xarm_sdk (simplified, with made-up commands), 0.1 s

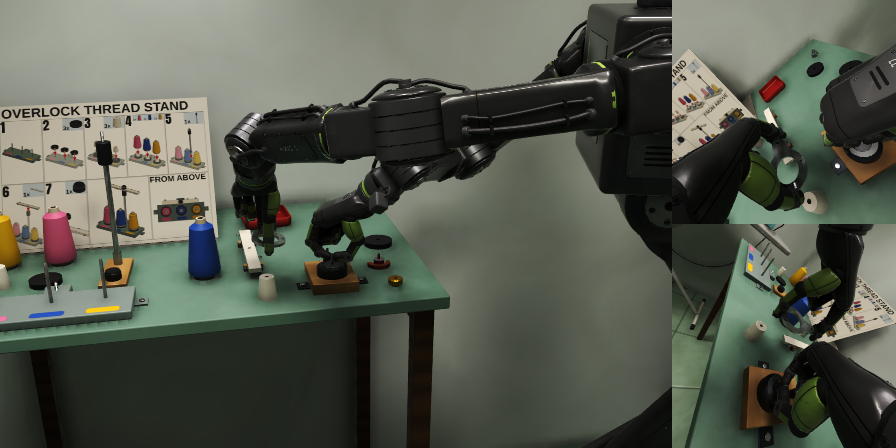R 507 5 843, 13 -11 -99, 99 -9 14, 0, tips 17 37 106, 19 52 107, 7 45 62, -10 43 56, -22 41 51. L 609 30 890, -1 -1 -100, -30 95 -1, 75, tips 14 -5 125, 24 -100 126, 6 -92 126, -10 -43 56, -22 -42 51. Base. Camera 285 1137 1332, 17 -92 -34, -98 -18 -1
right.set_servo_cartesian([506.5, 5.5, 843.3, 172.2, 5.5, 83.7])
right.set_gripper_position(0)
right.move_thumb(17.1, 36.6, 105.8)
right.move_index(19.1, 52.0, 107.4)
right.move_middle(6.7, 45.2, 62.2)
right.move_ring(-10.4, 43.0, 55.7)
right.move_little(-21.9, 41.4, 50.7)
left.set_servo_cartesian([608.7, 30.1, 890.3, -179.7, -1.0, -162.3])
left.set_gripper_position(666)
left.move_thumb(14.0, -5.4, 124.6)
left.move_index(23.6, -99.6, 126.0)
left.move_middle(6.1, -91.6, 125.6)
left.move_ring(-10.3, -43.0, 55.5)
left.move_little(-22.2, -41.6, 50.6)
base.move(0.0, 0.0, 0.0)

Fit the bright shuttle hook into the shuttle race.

right.set_servo_cartesian([506.7, 6.0, 841.5, 172.2, 5.0, 83.7])
right.move_thumb(17.2, 40.5, 103.9)
right.move_index(19.9, 48.0, 105.2)
right.move_middle(6.7, 44.4, 62.8)
right.move_ring(-10.2, 42.5, 56.0)
right.move_little(-21.5, 41.4, 50.6)
left.set_servo_cartesian([608.7, 30.4, 890.4, -179.7, -1.0, -162.3])
left.set_gripper_position(535)
left.move_thumb(14.1, -18.5, 124.7)
left.move_index(21.2, -95.5, 127.1)
left.move_middle(7.2, -84.2, 124.6)
left.move_ring(-10.4, -43.3, 55.1)
left.move_little(-21.7, -41.7, 51.0)
